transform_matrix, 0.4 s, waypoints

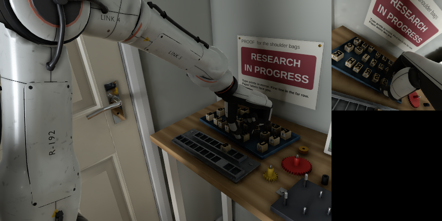R 613 -225 33, -1 0 -100, 74 -67 -1, 7, tips 21 45 176, 22 86 177, 9 61 102, -14 57 91, -30 56 82. Camera -93 -308 494, 80 39 -45, 36 -92 -15
matrix: 0.675 0.738 -0.012 0.613 0.738 -0.675 0.001 -0.225 -0.007 -0.010 -1.000 0.033; gripper: 0.007; thumb: 0.021 0.045 0.176; index: 0.022 0.086 0.177; middle: 0.009 0.061 0.102; ring: -0.014 0.057 0.091; little: -0.030 0.056 0.082

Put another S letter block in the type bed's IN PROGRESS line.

matrix: 0.675 0.738 -0.012 0.613 0.738 -0.675 0.001 -0.225 -0.007 -0.010 -1.000 0.058; gripper: 0.000; thumb: 0.022 0.057 0.173; index: 0.023 0.076 0.174; middle: 0.009 0.061 0.097; ring: -0.015 0.058 0.085; little: -0.029 0.058 0.077
